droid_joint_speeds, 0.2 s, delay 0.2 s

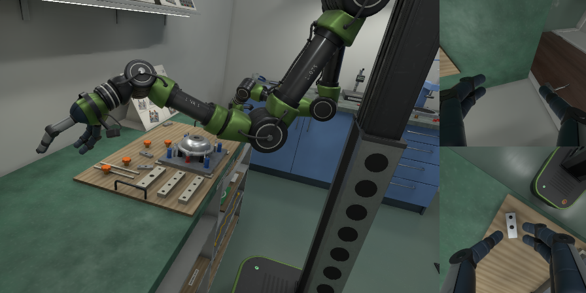R joints 8 -12 109 -29 -69 -132, 425 -318 64, 0 0 -100, -61 79 0, 31, tips 0 -25 145, 12 24 146, -12 23 146. L joints 22 16 97 -43 -61 -105, 636 523 246, 52 27 -81, 4 94 34, 89, tips 0 53 145, 12 -53 146, -12 -53 146. Torso joints 774. Base. Camera 142 983 560, 23 -88 -41, -94 -31 12

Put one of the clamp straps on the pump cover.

[0.00, 0.01, -0.21, -0.04, 0.18, 0.11, 0.76, 0.000, 0.012, 0.001, 0.000, -0.011, 0.000, 0.000, -0.008, 0.000, 0.00, 0.00, 0.00, 0.00, 0.00, 0.00, 0.30, 0.000, 0.000, 0.000, 0.000, 0.000, 0.000, 0.000, 0.000, 0.000, 0.000, 0.000, 0.000, 0.00]
